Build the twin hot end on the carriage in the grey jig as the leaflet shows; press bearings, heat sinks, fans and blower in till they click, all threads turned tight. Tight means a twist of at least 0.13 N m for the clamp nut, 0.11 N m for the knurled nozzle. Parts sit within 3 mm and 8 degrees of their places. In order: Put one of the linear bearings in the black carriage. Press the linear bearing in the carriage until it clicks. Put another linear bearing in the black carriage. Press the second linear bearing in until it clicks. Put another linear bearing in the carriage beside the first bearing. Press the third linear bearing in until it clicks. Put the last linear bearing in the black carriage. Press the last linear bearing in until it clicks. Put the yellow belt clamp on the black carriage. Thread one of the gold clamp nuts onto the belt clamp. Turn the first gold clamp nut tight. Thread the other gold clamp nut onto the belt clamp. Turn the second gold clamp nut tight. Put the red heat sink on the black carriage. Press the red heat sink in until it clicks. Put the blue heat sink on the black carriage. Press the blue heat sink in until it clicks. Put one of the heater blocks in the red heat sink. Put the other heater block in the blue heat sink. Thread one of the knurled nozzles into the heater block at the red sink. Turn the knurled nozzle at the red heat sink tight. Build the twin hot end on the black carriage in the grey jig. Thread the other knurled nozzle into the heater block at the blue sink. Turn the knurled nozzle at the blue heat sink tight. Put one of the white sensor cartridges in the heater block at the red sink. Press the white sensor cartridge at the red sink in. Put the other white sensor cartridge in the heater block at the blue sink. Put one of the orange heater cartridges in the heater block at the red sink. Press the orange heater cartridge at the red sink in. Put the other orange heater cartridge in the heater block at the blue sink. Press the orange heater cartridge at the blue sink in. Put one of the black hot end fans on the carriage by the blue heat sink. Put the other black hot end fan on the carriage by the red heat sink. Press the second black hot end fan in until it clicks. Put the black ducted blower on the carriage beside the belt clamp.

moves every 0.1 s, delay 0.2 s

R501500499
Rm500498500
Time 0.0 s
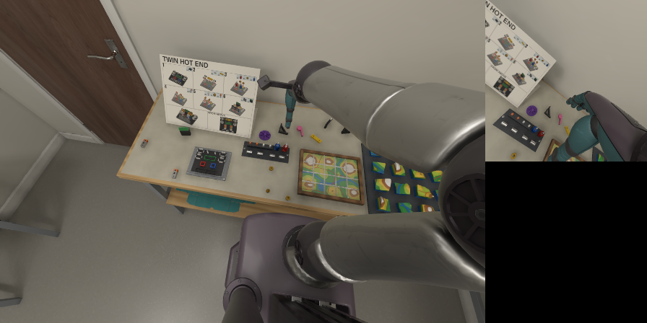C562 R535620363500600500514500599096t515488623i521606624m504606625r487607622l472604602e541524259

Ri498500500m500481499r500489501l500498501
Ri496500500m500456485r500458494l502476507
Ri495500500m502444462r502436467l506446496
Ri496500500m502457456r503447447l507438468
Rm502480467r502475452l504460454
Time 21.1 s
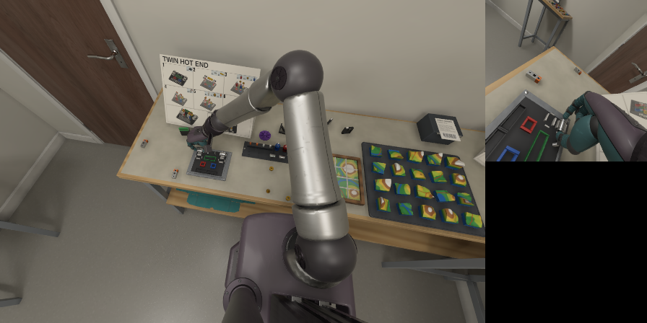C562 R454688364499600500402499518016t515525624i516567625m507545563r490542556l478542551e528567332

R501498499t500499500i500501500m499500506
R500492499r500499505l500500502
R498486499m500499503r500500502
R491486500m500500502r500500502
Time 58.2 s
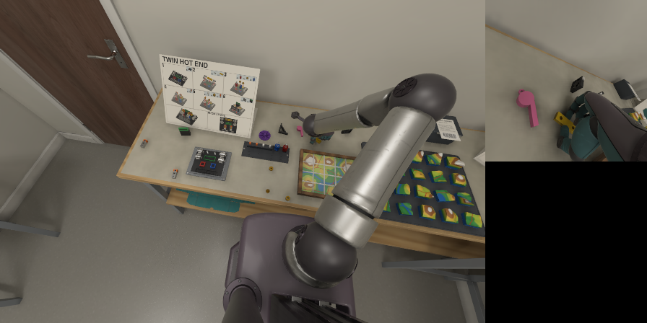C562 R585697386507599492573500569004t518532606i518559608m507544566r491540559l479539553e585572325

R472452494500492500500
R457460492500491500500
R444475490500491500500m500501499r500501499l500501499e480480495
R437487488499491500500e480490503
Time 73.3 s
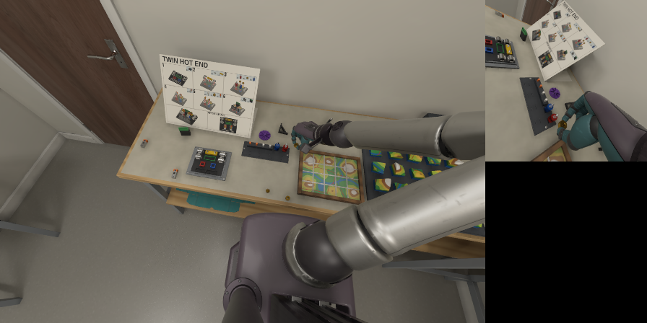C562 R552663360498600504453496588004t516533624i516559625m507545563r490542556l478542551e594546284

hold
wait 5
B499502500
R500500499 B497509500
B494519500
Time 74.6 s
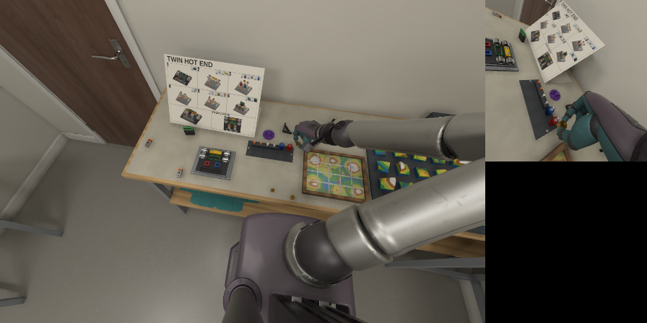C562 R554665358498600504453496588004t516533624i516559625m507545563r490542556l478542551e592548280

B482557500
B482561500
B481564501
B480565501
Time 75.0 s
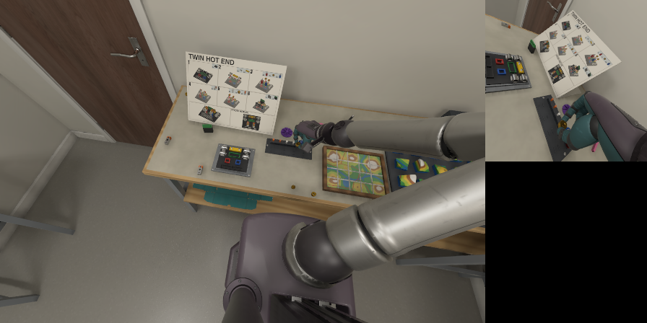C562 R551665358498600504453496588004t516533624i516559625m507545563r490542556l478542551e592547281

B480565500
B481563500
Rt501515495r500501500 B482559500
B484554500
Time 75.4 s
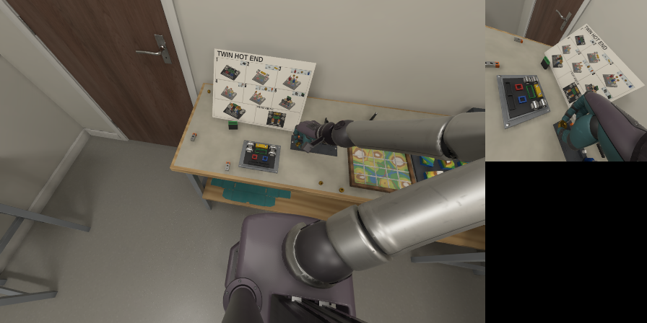C562 R557664362498600504452496588004t516533624i516559625m507545563r490542556l478542551e596547285

B486548500
B488540500
B490531500
B493522500
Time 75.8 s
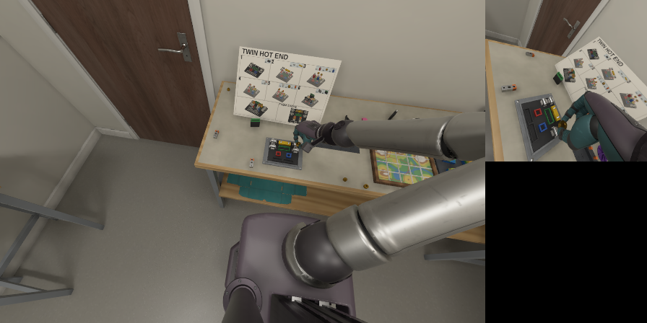C562 R553666357498600504454496589004t515533624i516559625m507545563r490543556l478542551e594549280

B496513500
hold
hold
hold
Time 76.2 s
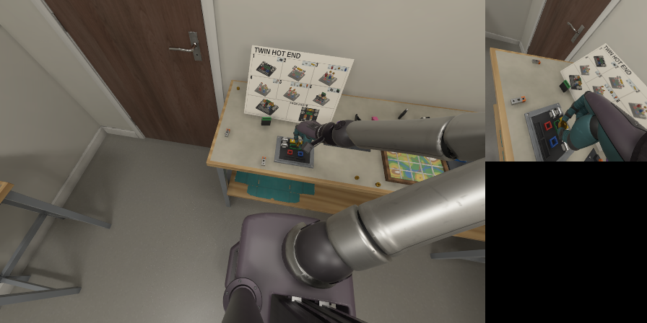C562 R554667357498600504454496589004t515533624i516559625m507545563r490543556l478542551e595550280

hold
hold
R500497507
R501498517
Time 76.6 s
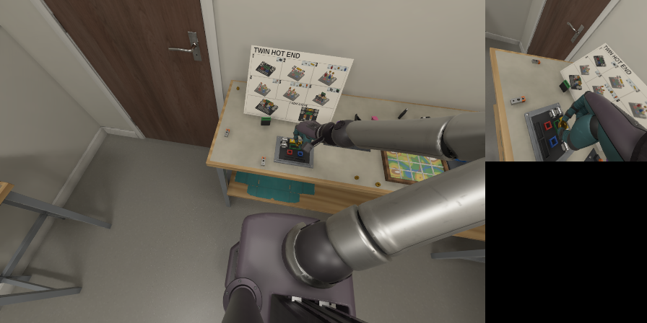C562 R556665354498600504454496588004t515533624i516559625m507545563r490543556l478542551e597548277

R503510531
R503526539
R503538542500501500500
R503542538
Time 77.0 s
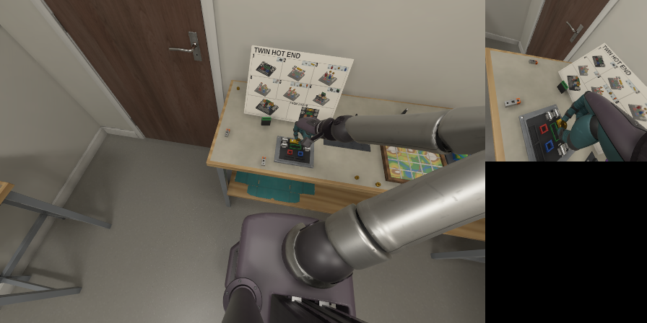C562 R554667361498600504454496588004t515533624i516559625m507545563r490543556l478542551e594551284

R502539525
R501532512
R500519503
hold
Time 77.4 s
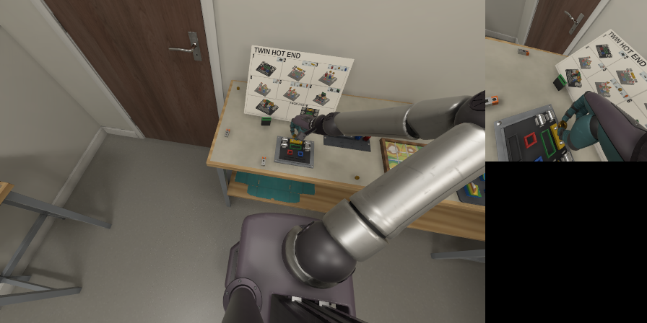C562 R555682376498600503454496589004t515533624i516559625m507545563r490543556l478542551e597564300

hold
hold
hold
hold
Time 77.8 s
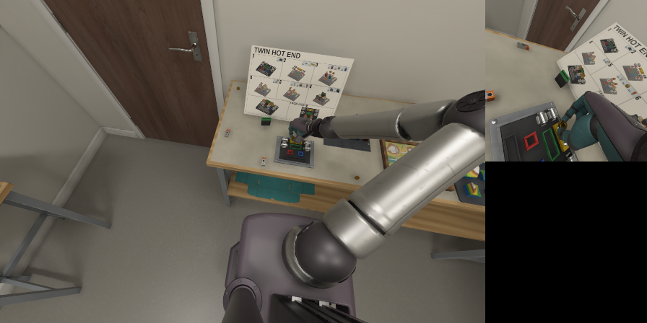C562 R555687377498600504454496589004t515533624i516559625m507545563r490543556l478542551e599568303

R501499500
R501498500
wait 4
R500501499
R500502500500500499500
R500503500
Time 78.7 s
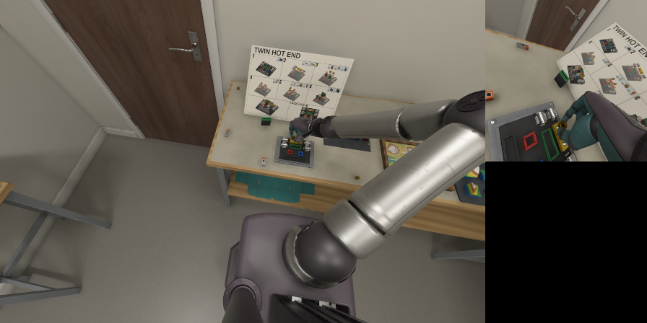C562 R555687377498600504454496589004t515533624i516559625m507545563r490543556l478542551e599568303

R500504500
R500505499
R500505499
R500503499
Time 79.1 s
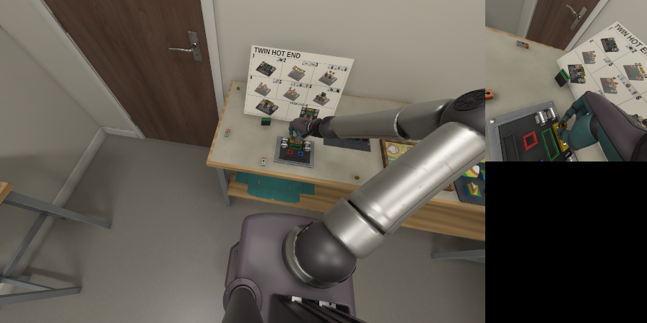C562 R556688377499600504454496589004t515533624i516559625m507545563r490543556l478542551e598569304

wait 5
R500500498
hold
hold
R499501499500502500500
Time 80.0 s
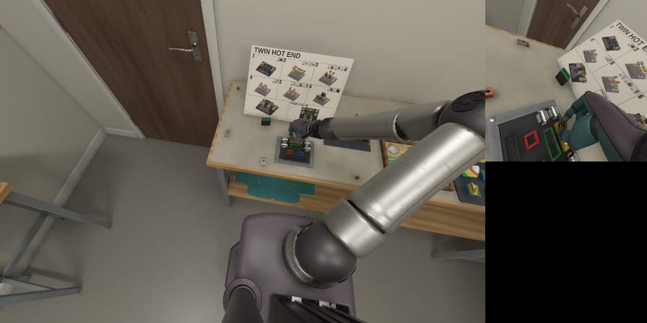C562 R556689377499600504454496589004t515533624i516559625m507545563r490543556l478542551e599570304

R499501499500504500500
R499501499500510500500
R500501499500515500500
R500501499500520500500
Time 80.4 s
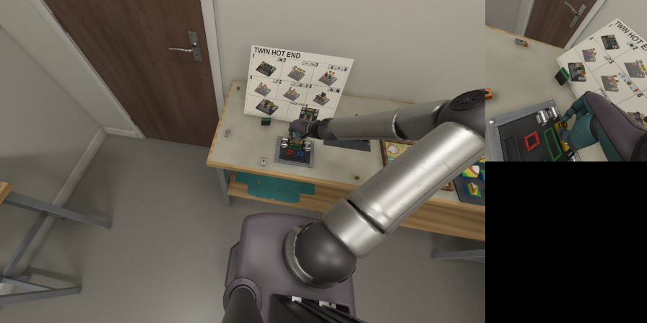C562 R556689377499600504457496590004t515533624i516559625m507545563r490543556l478542551e598570305

R500500499500522500500
R500500498500524500500e476489513
R500500498500524500500
R500501498500524499500
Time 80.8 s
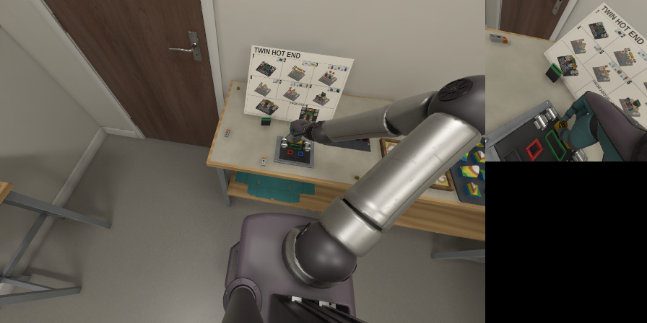C562 R556689377499600504476496597004t514533624i516559625m507545563r490543556l478542551e592566308

R500500499500524499500
R500500498500524499500
R500500498500524500500
R500500498500524500500e478499513
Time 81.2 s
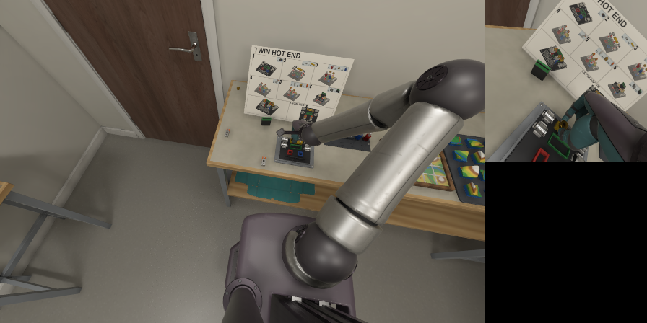C562 R556689377501600504506496600004t514533624i516559625m507545563r490543556l478542551e583562312

R500500498500524500500t505515496
R500501498500524499500
R500501498500524499500
R499501498500524500500
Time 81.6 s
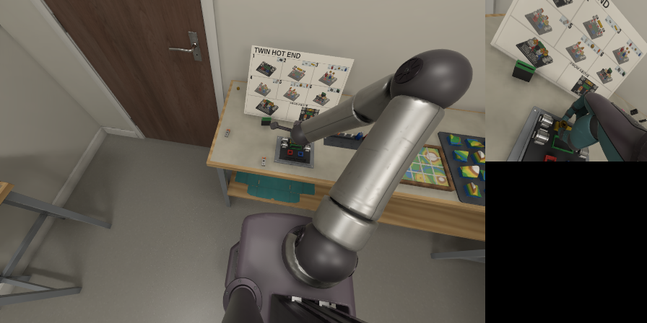C562 R556690377502600504538496592004t515533624i516559625m507545563r490543556l478542551e575561317

R499500499500524500500
R499500499500524500500
R499500498499522500500
R499501498499515500500
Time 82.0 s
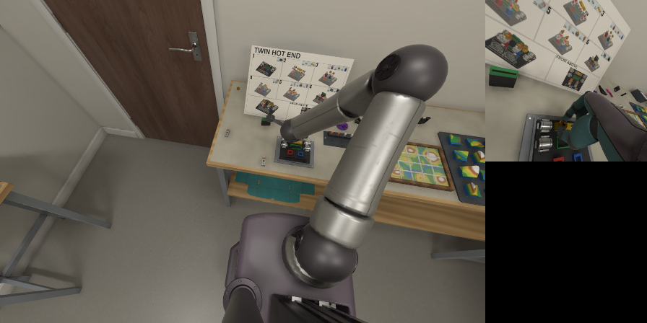C562 R556690377503600503564496577004t516533624i516559625m507545563r490543556l478542551e569562321

hold
R499501499500502500500t501514495
hold
hold
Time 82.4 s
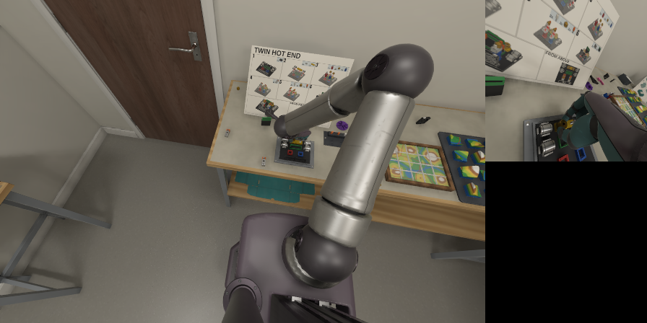C562 R556690377504600502576496565004t516534624i516560625m507545563r490543556l478542551e565563323

R500499499
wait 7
Rt502513496
Rt500506498i501492497
Rt500499500i500501500
Rt500498500i500502500
Rt500496500i499504500
hold
Rt500498500i500502500
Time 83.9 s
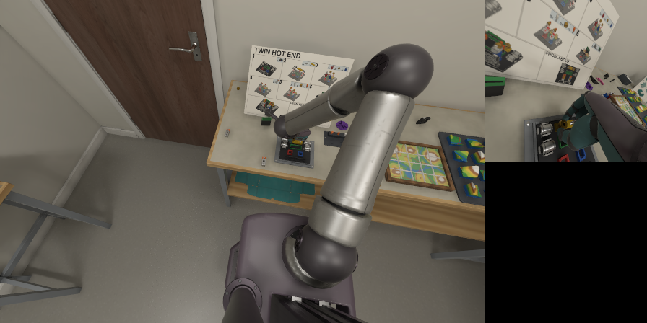C562 R556689377504600502576496565007t515532624i515562626m507545563r490543556l478542551e565563323

Rm500499503r500499502l500499502
Rt500499500i500501500m500499504r500497504l500499503
Rm500499508r500496505l501497504
R501499499r500499506l501499505
R501500499500496500500m499500504r500500504
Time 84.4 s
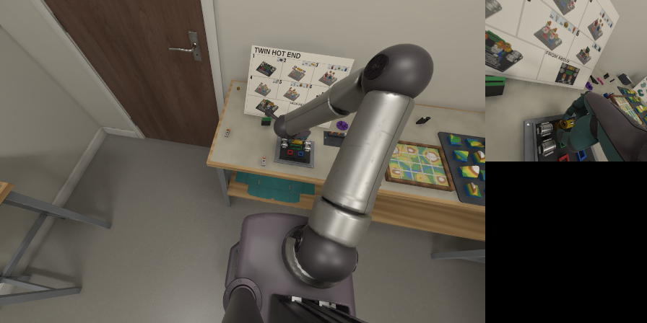C562 R556690377504600502576496565010t515529624i515565626m507544564r490542557l478541552e565563323

R501500499501490500500m499500502r500501503l500500503
R501500499501484500500m500500502r500500502
R500500499501481500500m500500502r500500502l500500502
R500500498500480500500m500500502r500500502
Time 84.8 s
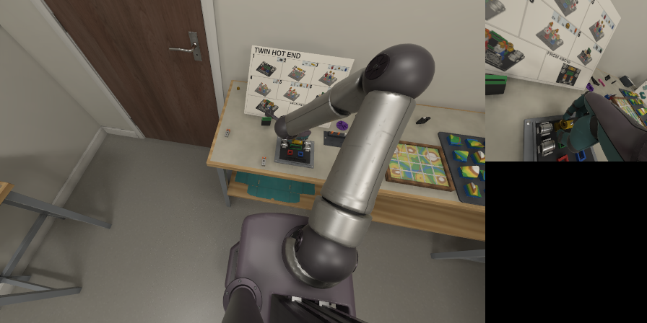C562 R556690377504600502574496567011t515529624i515566626m506544571r490540563l479539557e566563322

R500499499500480500500m500500502
R500499498500480500500
R500499498501481500500
R500500498501481500500
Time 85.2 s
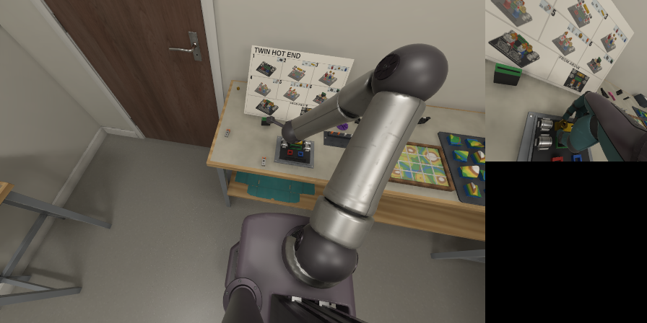C562 R556690377503600503554495584011t515529624i515566626m506543573r490540566l478539559e569561320

R500499499501481501500
R500499499500485501500
R501499499500491500500
hold
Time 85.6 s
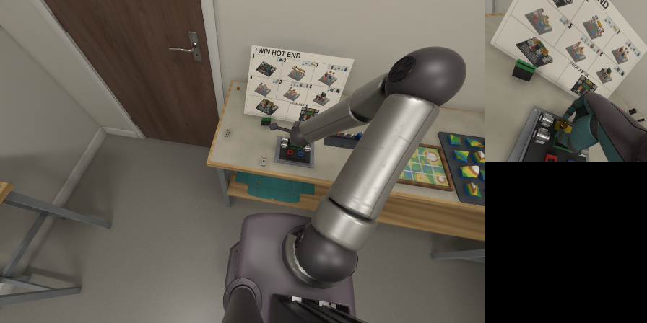C562 R556690377502600505533495594011t515529624i515566626m507543574r490540566l478539559e574561317

hold
hold
R500499500
hold
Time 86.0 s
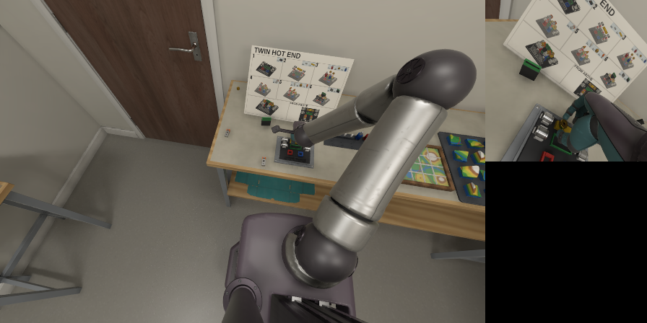C562 R556690377502600505525495597011t515529624i515566626m507543574r490540566l478539559e576561316

hold
R500499500
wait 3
Rt500504501i501494500
hold
Rt500504500
Rt500506500i500494500
Rt500504499i500496499
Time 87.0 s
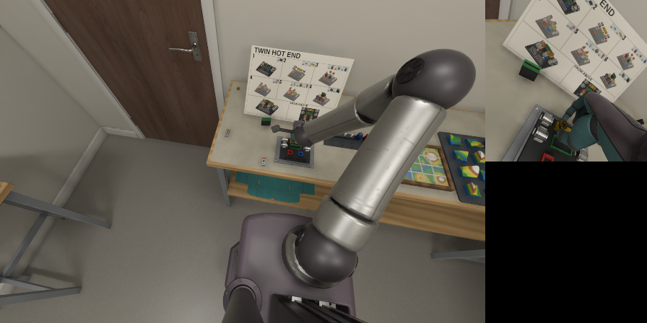C562 R556690377502600505525495597007t515531625i516562626m507543574r490540566l478539559e576561316

Rt500507498i500493498m500500497r500500497l501500498
Ri501494497
Rt500509498i501491498m500500497r500500497l501500497
Rm500500497r500500497
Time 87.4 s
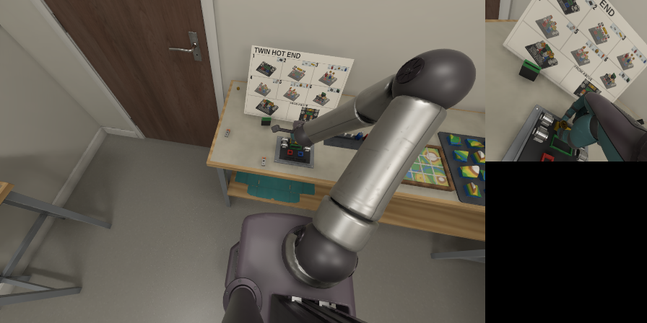C562 R556690377502600505525495597005t515532625i515560626m507544573r490540565l479539558e576561316

Rm500500497r500500497l500500498
hold
Rm500500497r500501498l500501498
hold
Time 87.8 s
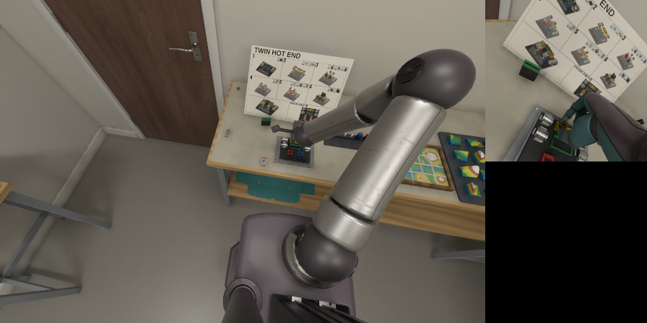C562 R556689377502600505525495597004t515533625i515560626m507544569r490540561l479539555e576561316

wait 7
Rt500502499i500498499m500500501r500500501l500500501
Rt500496500i500504500m500500502r500500502l500500502
Rt498495500i501505500m500500503r500500503
Rt494497500i506503500m500500503r500500503l500499502
Rt490502500i510499500m500500503l501499502
Rt488506500i511495500r500500502
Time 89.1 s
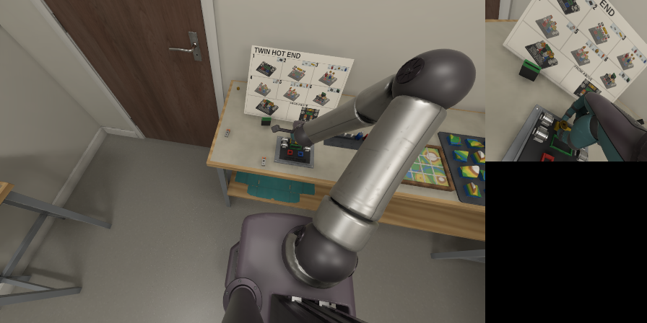C562 R556690377502600505525495597009t514530625i516562626m507544568r491541562l479540556e576561316

Rt492507500i508493500m500500502l500500502
Rt498507500i502493500r500500502
Rt504508500i497492499
Rt507508499i495492498m500500501
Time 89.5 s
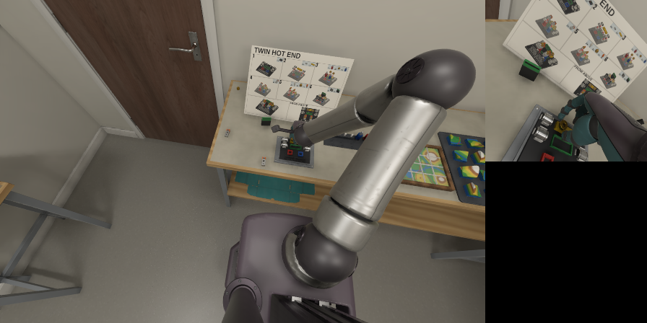C562 R556690377502600505525495597004t502533625i528560626m507544571r491541564l479539558e576561316

Rt507505500i496495499
Rl501500501
Rt507503499i497496498m500500501r500500501
Rt508503499i496496498
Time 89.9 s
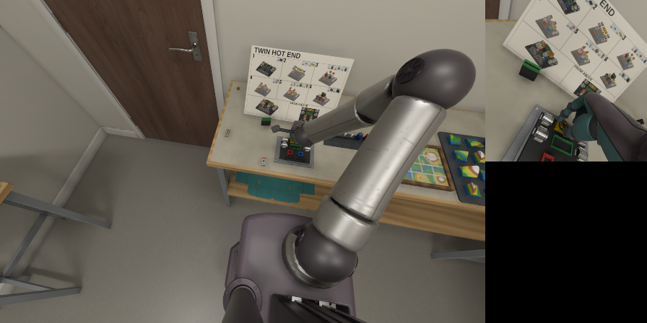C562 R556690377502600505525495597000t504538625i526555626m507544572r491541566l479540559e576561316

Rt509503499i495497498
Rt509504499i494496498
Rt509505498i495495498
Rt509506498
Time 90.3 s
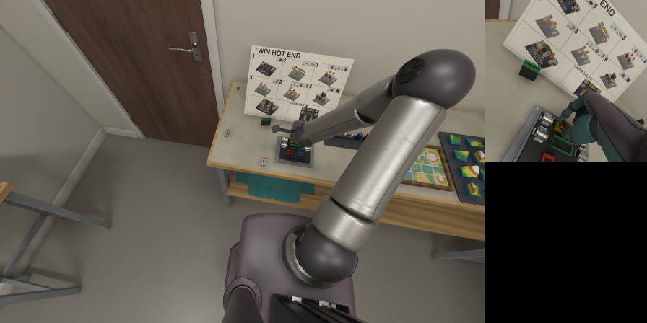C562 R556690377502600505525495597001t507535625i522557627m507544573r491541566l479540560e576561316

hold
Rt504499500i499501500
Rt503496500i499504500
Rt501496500i499505500
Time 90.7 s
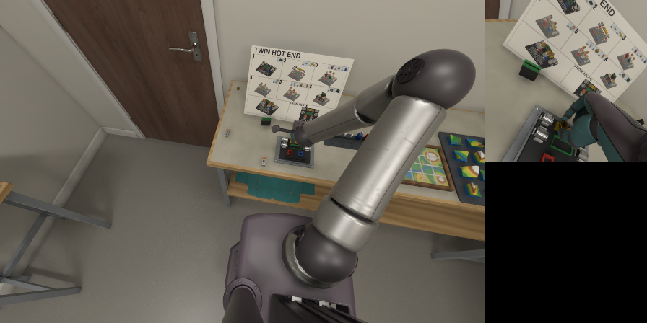C562 R556690377502600505525495597004t514532625i516560627m507544574r491541566l479540560e576561316

Rt496497500i502503500
Rt490500500i508500500
Rt487504500i512496500
Rt488507500i511494500
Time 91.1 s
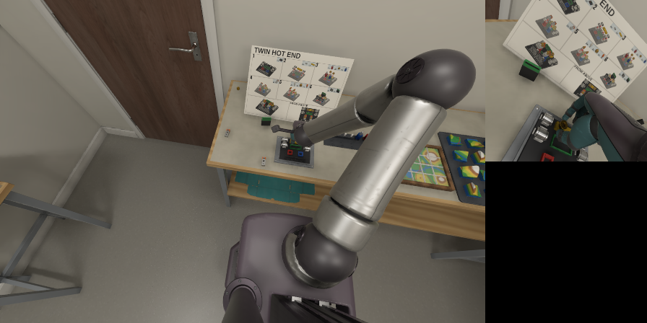C562 R556690377502600505525495597010t515529625i516564627m507544574r491541566l479540560e576561316

Rt495508499i505493499
Rt502508499i499492498
Rt507508499i495491498
Rt507505500
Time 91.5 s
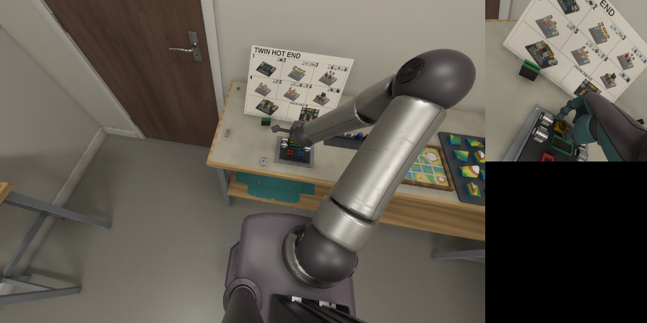C562 R556690377502600505525495597003t501534625i528559627m507544574r491541566l479540560e576561316

Rt506504500i496496499
Rt507503500
Ri496497498
Rt509503499i496497498
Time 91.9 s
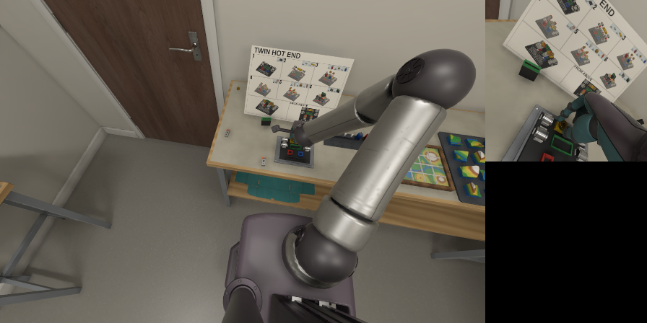C562 R556689377502600505525495597000t504537625i525555626m507544574r491541566l479540560e576561316

Rt509504499i495496498
Rt510505498i495495498
Rt509506498i496494498
Rt508507498
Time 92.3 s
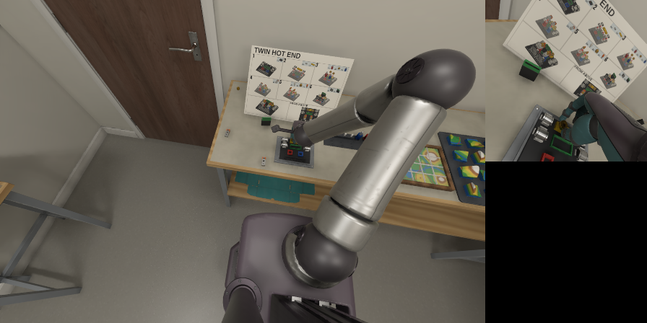C562 R556690377502600505525495597002t508534625i521558626m507544574r491541566l479540560e576561316

Rt504500500i498500500
Rt503497500i499503500
Rt502495500i499505500
Rt499496500i501503500
